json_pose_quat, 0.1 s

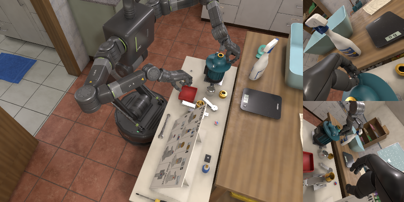R 435 -155 1064, 46 8 -88, 45 84 31, 35, tips 15 22 124, 23 72 126, 6 72 125, -10 40 66, -21 39 59. L 560 228 975, -1 0 -100, -92 -38 1, 5, tips 15 -36 125, 24 -56 126, 6 -56 125, -10 -41 59, -22 -41 53. Base. Camera 708 -831 1976, -33 46 -82, 85 53 -4
{"right": {"position": [0.435, -0.155, 1.064], "rotation": [0.218, 0.267, 0.933, 0.104], "gripper": 0.035, "thumb": [0.015, 0.022, 0.124], "index": [0.023, 0.072, 0.126], "middle": [0.006, 0.072, 0.125], "ring": [-0.010, 0.040, 0.066], "little": [-0.021, 0.039, 0.059]}, "left": {"position": [0.560, 0.228, 0.975], "rotation": [0.003, 0.832, -0.555, -0.002], "gripper": 0.005, "thumb": [0.015, -0.036, 0.125], "index": [0.024, -0.056, 0.126], "middle": [0.006, -0.056, 0.125], "ring": [-0.010, -0.041, 0.059], "little": [-0.022, -0.041, 0.053]}, "base": [0.000, 0.000, 0.000]}

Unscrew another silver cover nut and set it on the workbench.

{"right": {"position": [0.435, -0.156, 1.064], "gripper": 0.036, "thumb": [0.015, 0.021, 0.125], "ring": [-0.011, 0.040, 0.066], "little": [-0.021, 0.038, 0.060]}, "left": {"position": [0.562, 0.229, 0.974], "rotation": [0.001, 0.960, -0.280, 0.000], "gripper": 0.000, "thumb": [0.016, -0.044, 0.123], "index": [0.023, -0.052, 0.125], "middle": [0.006, -0.053, 0.124], "ring": [-0.011, -0.042, 0.059], "little": [-0.021, -0.041, 0.053]}}
